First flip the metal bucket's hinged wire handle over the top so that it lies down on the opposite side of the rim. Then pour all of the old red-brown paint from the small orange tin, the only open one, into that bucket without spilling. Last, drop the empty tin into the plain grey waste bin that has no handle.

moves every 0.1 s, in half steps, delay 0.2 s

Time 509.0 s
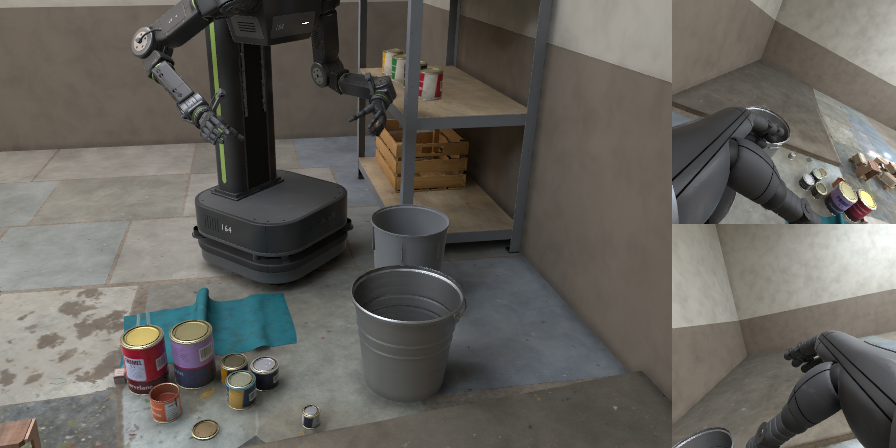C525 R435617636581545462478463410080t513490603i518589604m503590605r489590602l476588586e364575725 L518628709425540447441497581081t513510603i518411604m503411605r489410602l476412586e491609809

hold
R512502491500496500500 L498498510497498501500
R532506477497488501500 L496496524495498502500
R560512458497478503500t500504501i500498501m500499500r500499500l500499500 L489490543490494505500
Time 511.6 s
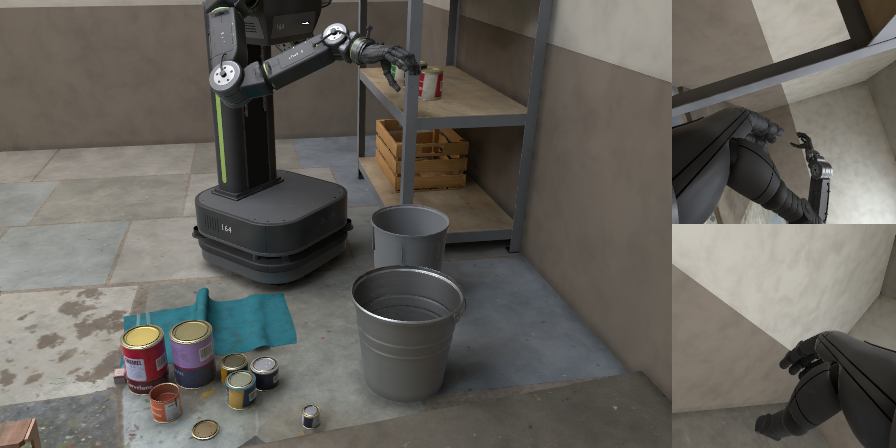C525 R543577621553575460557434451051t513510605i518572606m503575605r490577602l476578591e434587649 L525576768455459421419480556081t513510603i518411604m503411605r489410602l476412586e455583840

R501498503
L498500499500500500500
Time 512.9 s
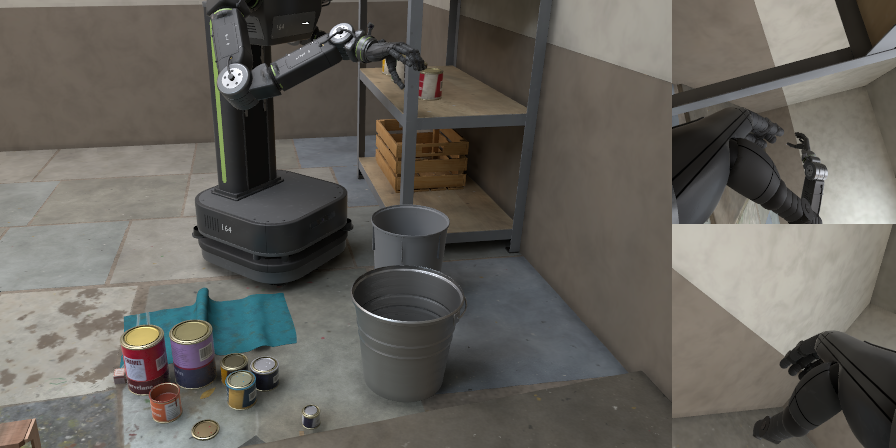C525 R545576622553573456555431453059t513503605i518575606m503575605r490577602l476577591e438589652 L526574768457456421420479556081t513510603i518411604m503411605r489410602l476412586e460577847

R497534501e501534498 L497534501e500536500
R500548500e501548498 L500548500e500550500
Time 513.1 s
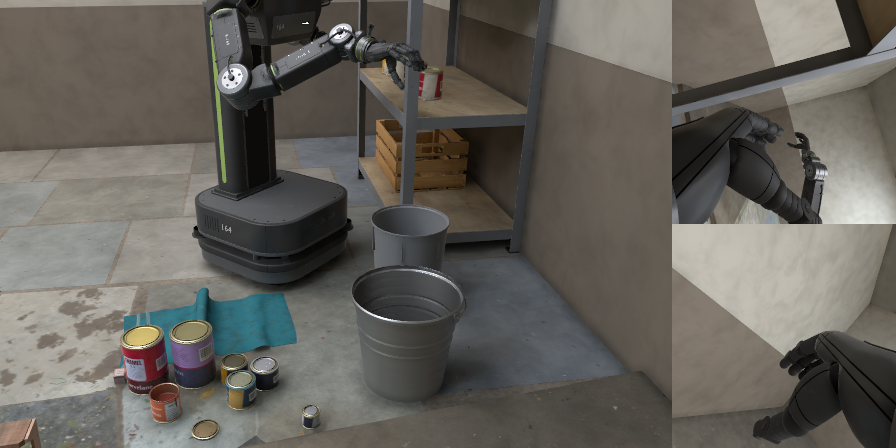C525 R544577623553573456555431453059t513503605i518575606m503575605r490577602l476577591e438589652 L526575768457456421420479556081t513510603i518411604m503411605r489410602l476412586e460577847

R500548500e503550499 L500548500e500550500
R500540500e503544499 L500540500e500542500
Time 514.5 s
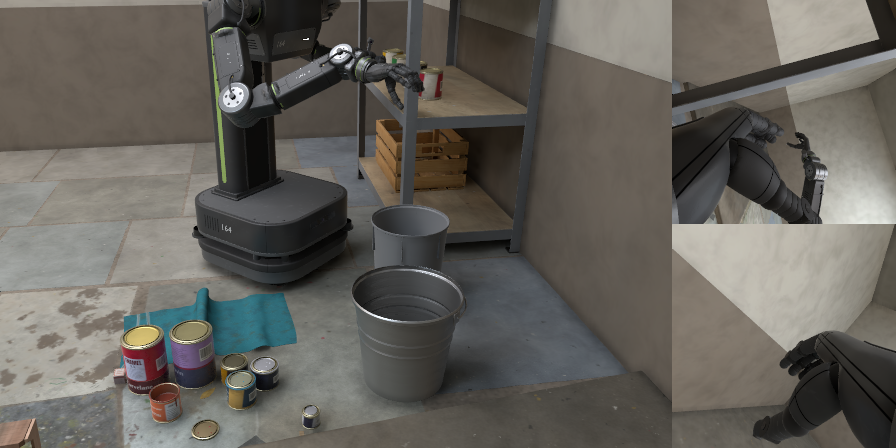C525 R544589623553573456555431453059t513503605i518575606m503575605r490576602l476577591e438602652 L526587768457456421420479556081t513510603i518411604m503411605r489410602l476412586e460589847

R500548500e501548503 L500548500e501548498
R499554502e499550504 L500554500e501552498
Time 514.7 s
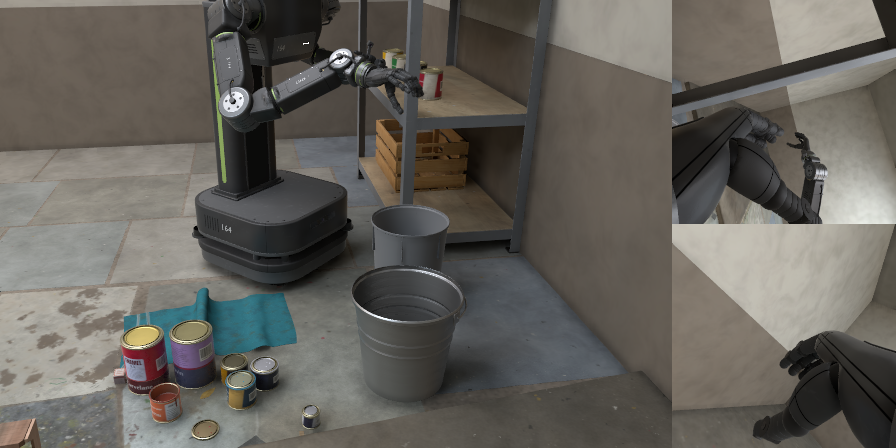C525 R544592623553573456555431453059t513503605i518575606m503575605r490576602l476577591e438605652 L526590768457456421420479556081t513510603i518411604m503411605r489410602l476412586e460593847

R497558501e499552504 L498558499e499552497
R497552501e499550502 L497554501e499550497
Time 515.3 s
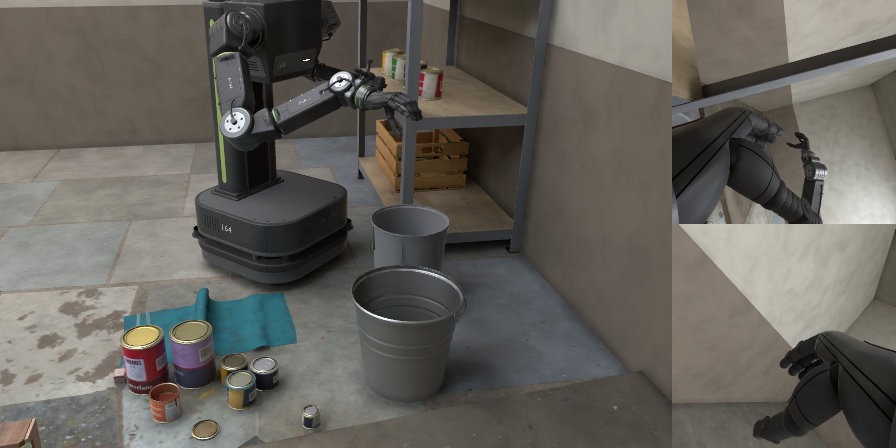C525 R544608622553573456555431453059t513503605i518575606m503575605r490576602l476577591e438621652 L526606768457456421420479556081t513510603i518411604m503411605r489410602l476412586e460608847

R497546501e500548500 L500546500e500548500
R497548501e500548500 L499548502e500548500
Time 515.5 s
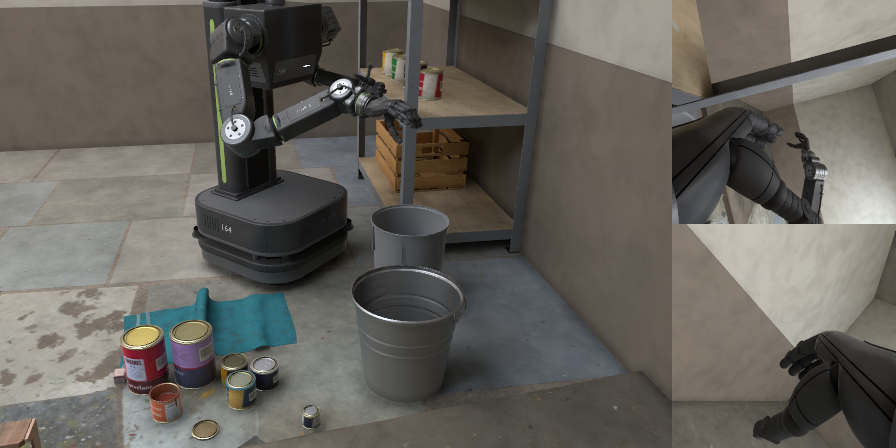C525 R545611622553573456555431453059t513503605i518575606m503575605r490576602l476577591e438623652 L526609768457456421420479556081t513510603i518411604m503411605r489410602l476412586e460611847

R498548499e500548500 L499548502e500548500
R500546500e503548499 L498546499e499546502
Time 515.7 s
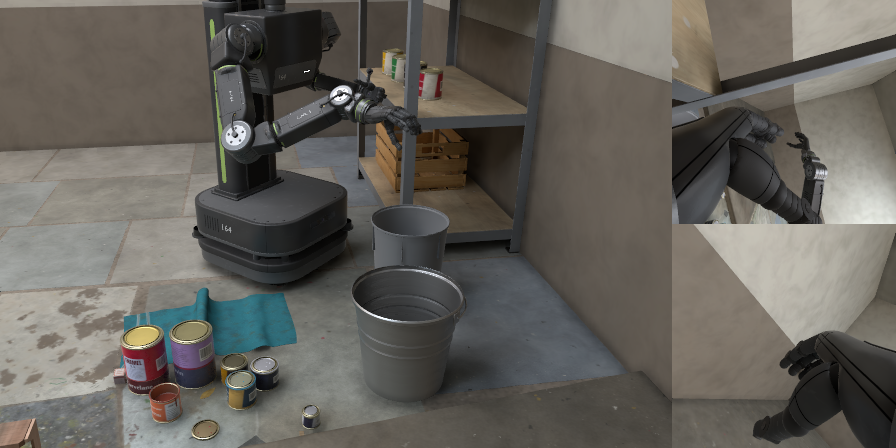C525 R545615623553573456555431453059t513503605i518575606m503575605r490576602l476577591e438627652 L526614768457456421420479556081t513510603i518411604m503411605r489410602l476412586e460615847

R500548500e502550501 L498548499e500548500
R499546502e502550501 L498548499e500548500
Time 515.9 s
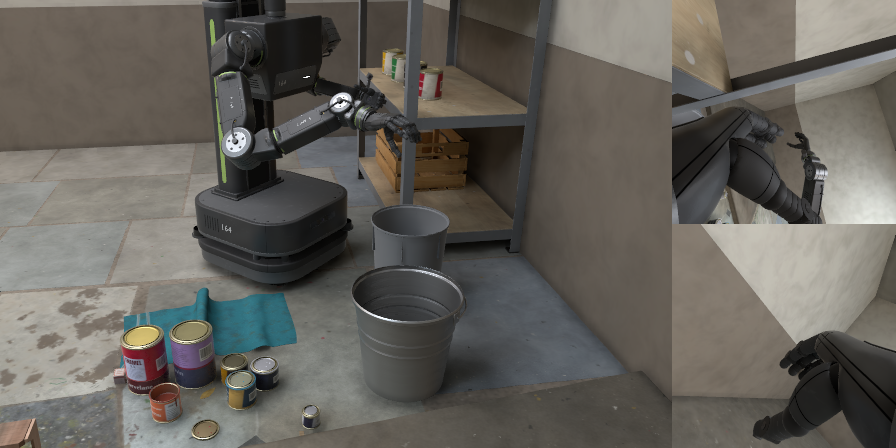C525 R544621623553573456555431453059t513503605i518575606m503575605r490576602l476577591e438634652 L526619768457456421420479556081t513510603i518411604m503411605r489410602l476412586e460622847

R497546501e500548500 L499548502e500548500
R497544501e501546498 L499546502e500548500
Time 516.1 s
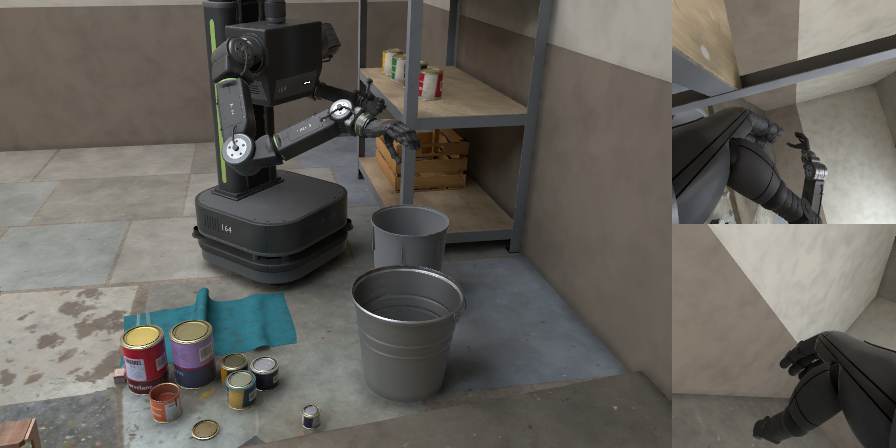C525 R545624622553573456555431453059t513503605i518575606m503575605r490576602l476577591e438636652 L526623768457456421420479556081t513510603i518411604m503411605r489410602l476412586e460624847

R498546499e501548498 L500546500e500548500
R500550500e500550500 L500548500e500550500
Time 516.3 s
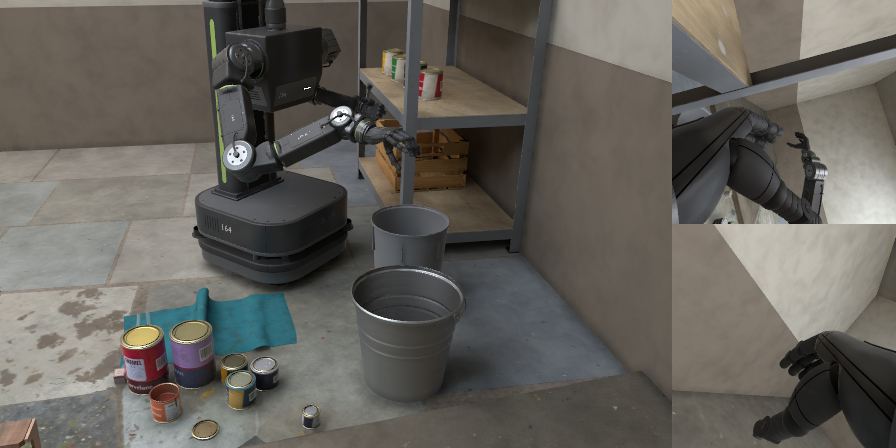C525 R544629623553573456555431453059t513503605i518575606m503575605r490576602l476577591e438640652 L526627768457456421420479556081t513510603i518411604m503411605r489410602l476412586e460628847

R500550500e502550501 L500550500e500550500
R499548502e502550501 L497548501e500548500
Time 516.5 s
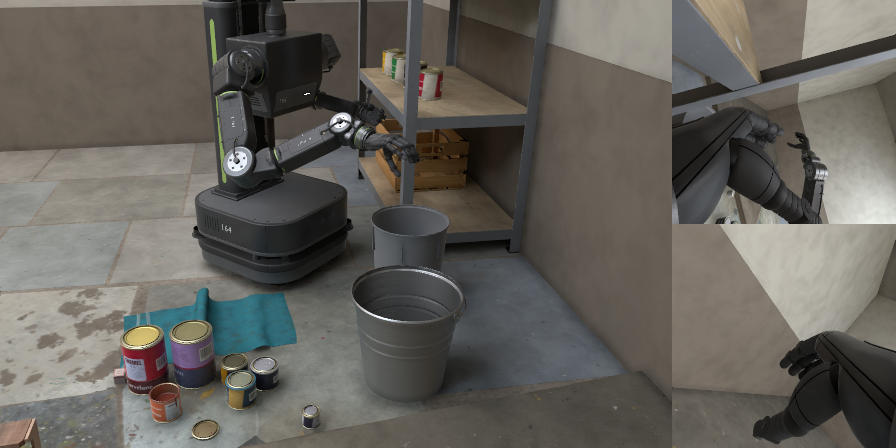C525 R544634623553573456555431453059t513503605i518575606m503575605r490576602l476577591e438647652 L526632768457456421420479556081t513510603i518411604m503411605r489410602l476412586e460635847

R499546502e501548498 L498546499e500548500
R498548499e500550500 L500550500e500550500
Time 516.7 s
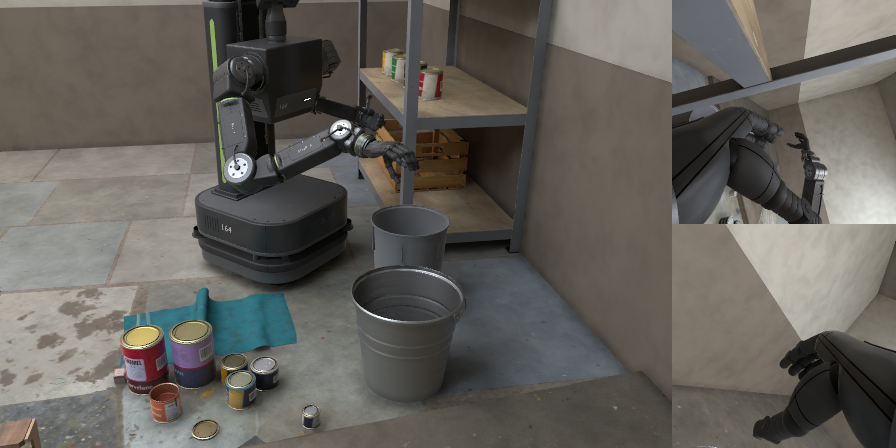C525 R544638623553573456555431453059t513503605i518575606m503575605r490576602l476577591e438649652 L526636768457456421420479556081t513510603i518411604m503411605r489410602l476412586e460637847

R498548499e500550500 L500550500e500550500
R500546500e500550500 L499548502e500548500
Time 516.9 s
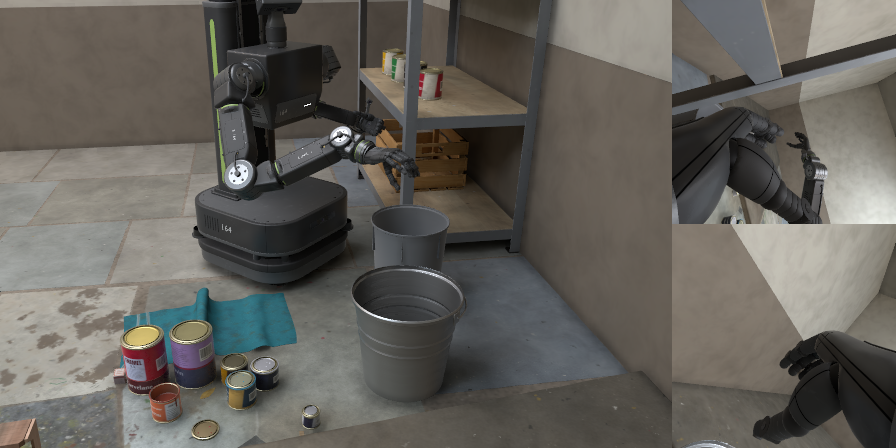C525 R544643623553573456555431453059t513503605i518575606m503575605r490576602l476577591e438656652 L526641768457456421420479556081t513510603i518411604m503411605r489410602l476412586e460644847

R499548502e500548500 L497548501e500548500
R500546500e500548500 L500546500e500548500
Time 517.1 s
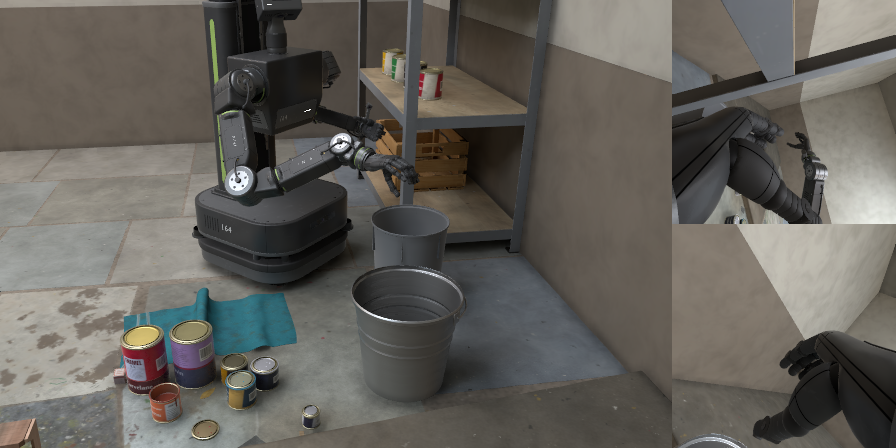C525 R544648622553573456555431453059t513503605i518575606m503575605r490576602l476577591e438661652 L526646768457456421420479556081t513510603i518411604m503411605r489410602l476412586e460649847

R498546499e501548498 L500546500e500548500
R500546500e501548498 L500546500e500548500
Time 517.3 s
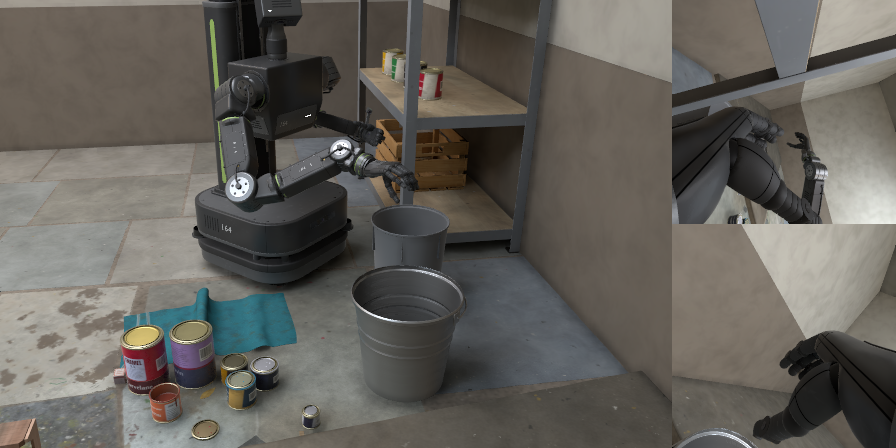C525 R545651623553573456555431453059t513503605i518575606m503575605r490576602l476577591e438663652 L526649768457456421420479556081t513510603i518411604m503411605r489410602l476412586e460651847

R499548502e500548500 L497548501e500548500
R499548502e500548500 L498548499e500548500
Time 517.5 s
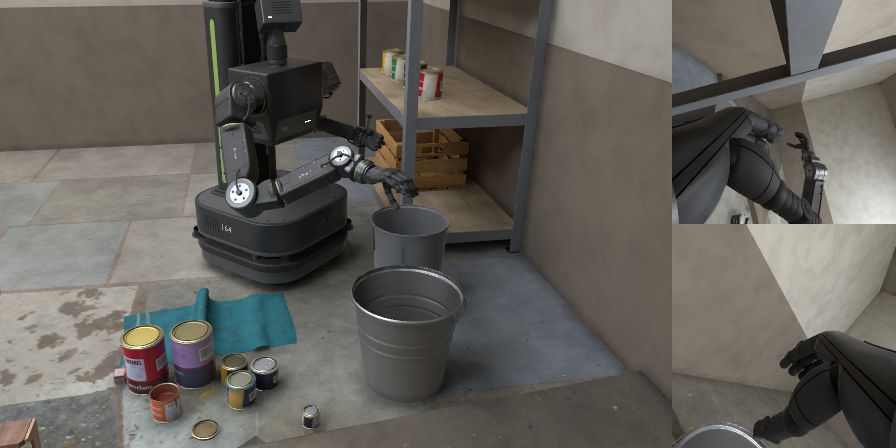C525 R544656622553573456555431453059t513503605i518575606m503575605r490576602l476577591e438667652 L526654768457456421420479556081t513510603i518411604m503411605r489410602l476412586e460655847

R498546499e500548500 L500548500e500548500
R498546499e500548500 L500546500e500548500
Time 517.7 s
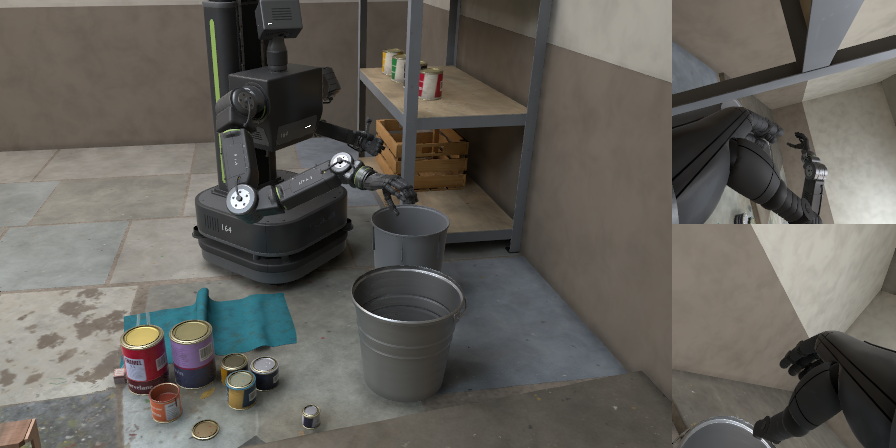C525 R545661623553573456555431453059t513503605i518575606m503575605r490576602l476577591e438674652 L526659768457456421420479556081t513510603i518411604m503411605r489410602l476412586e460662847

R500546500e502548501 L499548502e500548500
R499548502e502548501 L499548502e500548500
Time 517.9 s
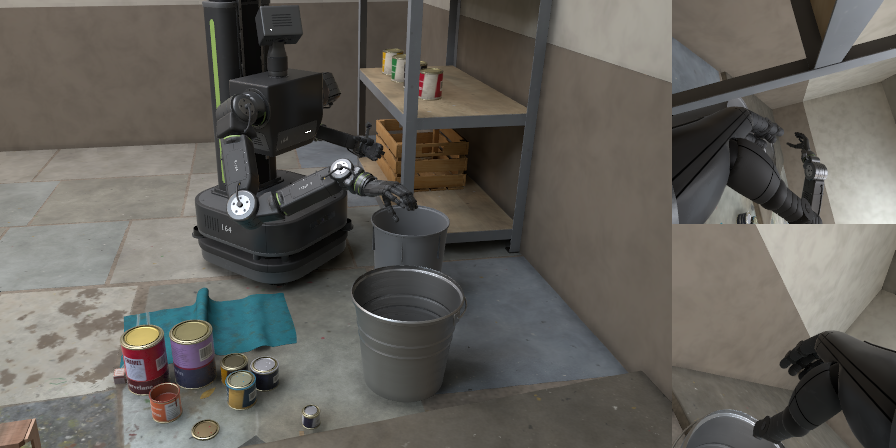C525 R544664623553573456555431453059t513503605i518575606m503575605r490576602l476577591e438676652 L526663768457456421420479556081t513510603i518411604m503411605r489410602l476412586e460664847

R500546500e502548501 L500546500e500548500
R498546499e500548500 L500546500e500548500
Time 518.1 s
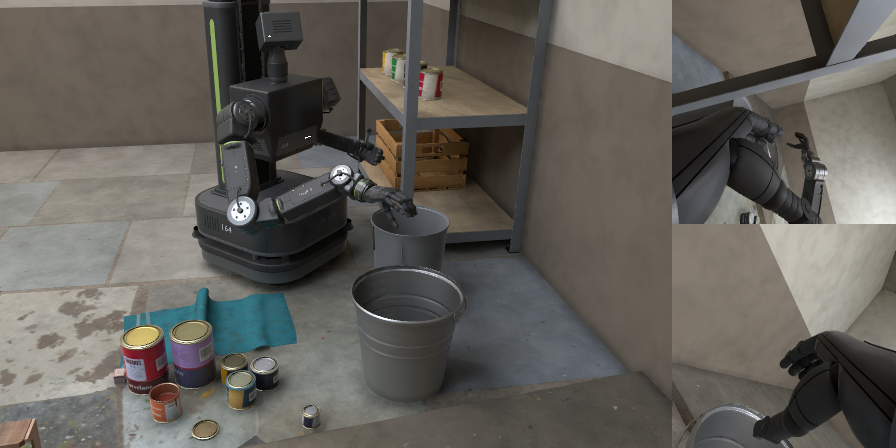C525 R544670623553573456555431453059t513503605i518575606m503575605r490576602l476577591e438683652 L526668768457456421420479556081t513510603i518411604m503411605r489410602l476412586e460670847

R500546500e500548500 L498546499e500548500
R499546502e501548498 L498548499e500548500
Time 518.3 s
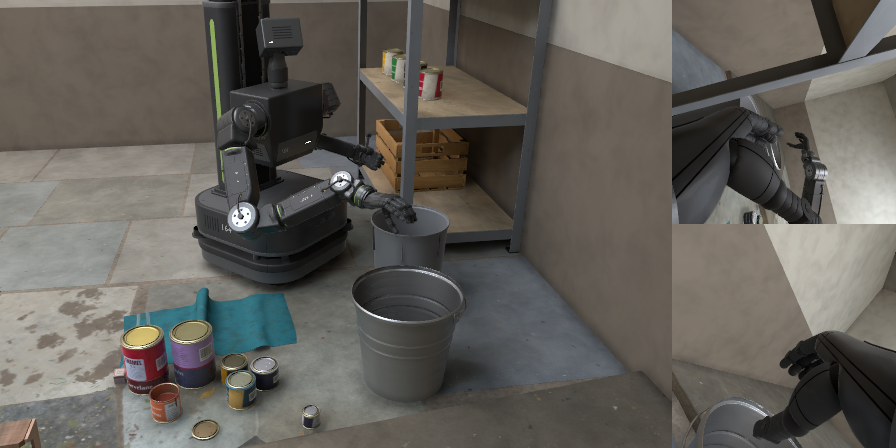C525 R544674623553573456555431453059t513503605i518575606m503575605r490576602l476577591e438687652 L526672768457456421420479556081t513510603i518411604m503411605r489410602l476412586e460675847

R499544502e503548499 L498544499e499546502
R498538499e503546497 L500538500e501544504
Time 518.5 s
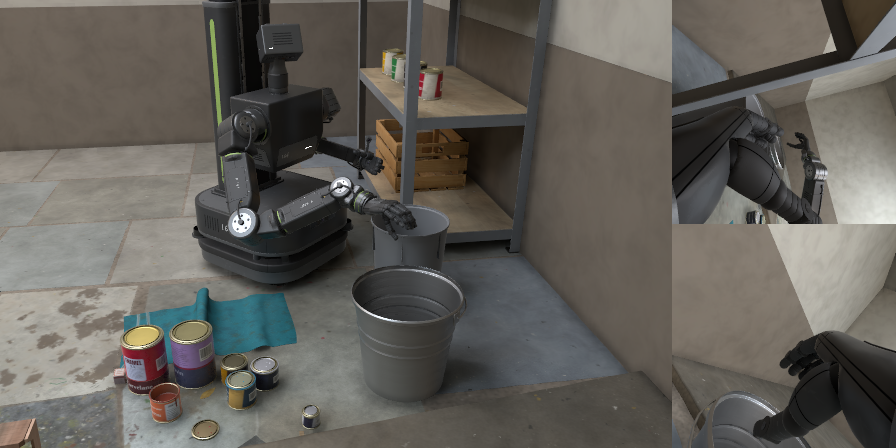C525 R544678623553573456555431453059t513503605i518575606m503575605r490576602l476577591e438689652 L526676768457456421420479556081t513510603i518411604m503411605r489410602l476412586e460677847

R498530499e503538497 L499530502e501538504
R500522500e503528497 L499524502e499528502
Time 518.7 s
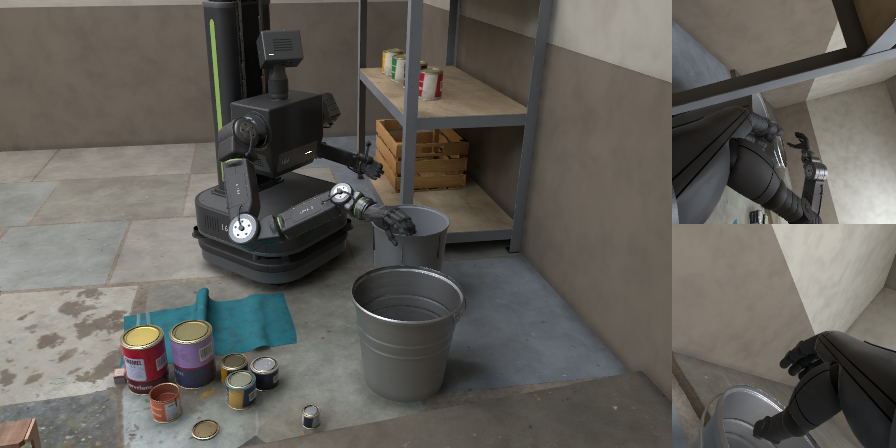C525 R544683623553573456555431453059t513503605i518575606m503575605r490576602l476577591e438696652 L526681768457456421420479556081t513510603i518411604m503411605r489410602l476412586e460683847

R500514500e503516499 L500516500e498518499
hold
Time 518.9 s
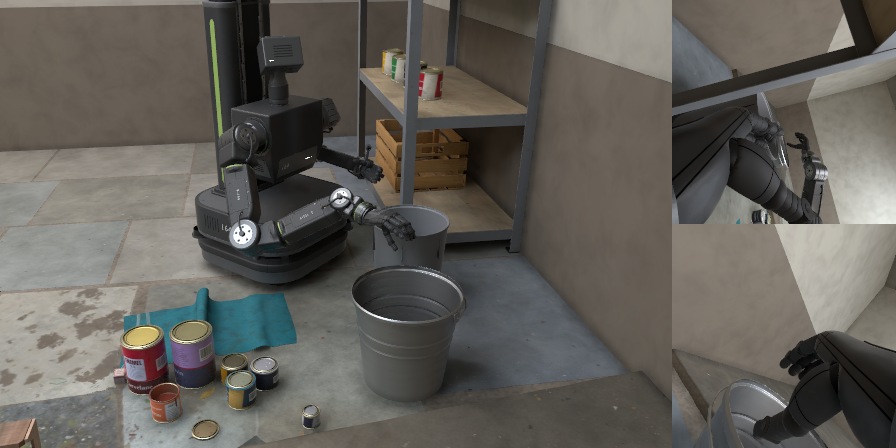C525 R544686623552573456555432453059t513503605i518575606m503575605r490576602l476577591e438699652 L526684768457456421420479556081t513510603i518411604m503411605r489410602l476412586e460686848

hold
hold
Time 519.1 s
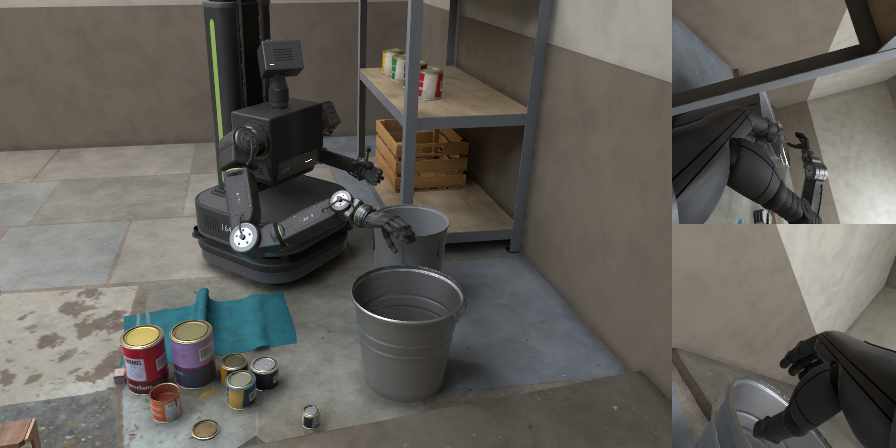C525 R544687623553573456555431453059t513503605i518575606m503575605r490576602l476577591e438699652 L526685768457456421420479556081t513510603i518411604m503411605r489410602l476412586e460687847

R498524499498502495500
R497548497497502490500
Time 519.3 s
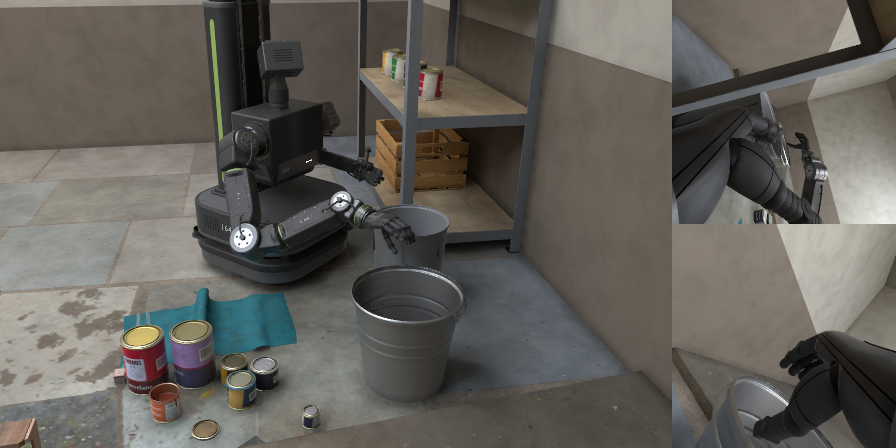C525 R544687622553573456555431453059t513503605i518575606m503575605r490576602l476577591e438699652 L526685768457456421420479556081t513510603i518411604m503411605r489410602l476412586e460687847

R493570495497504486500
R490574492497504484500
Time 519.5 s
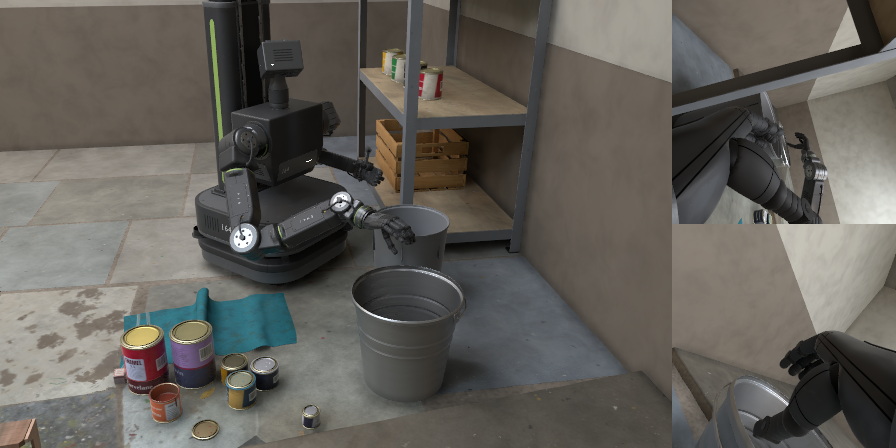C525 R544688622553572455555431453059t513503605i518575606m503575605r490576602l476577591e438700652 L526685768457456421420479556081t513510603i518411604m503411605r489410602l476412586e460687847

R492566487499504485500
R497550478498504489500
